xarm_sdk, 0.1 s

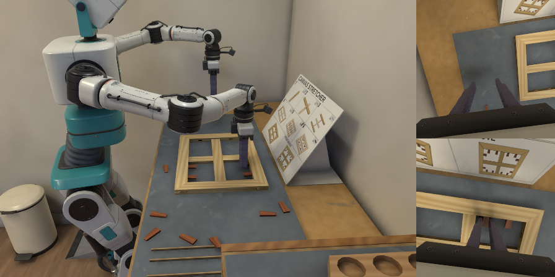R 529 -243 31, 1 -1 -100, -24 -97 0, 19. L 540 160 153, 0 0 -100, -23 -97 0, 58. Base. Camera 162 -1144 613, 23 86 -45, 96 -27 -3
right.set_servo_cartesian([528.7, -242.6, 30.6, 179.8, -0.5, -13.8])
right.set_gripper_position(129)
left.set_servo_cartesian([539.7, 159.9, 153.0, 179.9, -0.1, -13.5])
left.set_gripper_position(386)
base.move(0.0, 0.0, 0.0)

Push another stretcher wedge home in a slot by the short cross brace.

right.set_servo_cartesian([532.7, -243.3, 31.3, 179.9, -0.6, -13.7])
right.set_gripper_position(119)
left.set_servo_cartesian([539.6, 159.9, 153.1, 179.9, -0.1, -13.5])
base.move(-0.3, 0.0, 0.0)
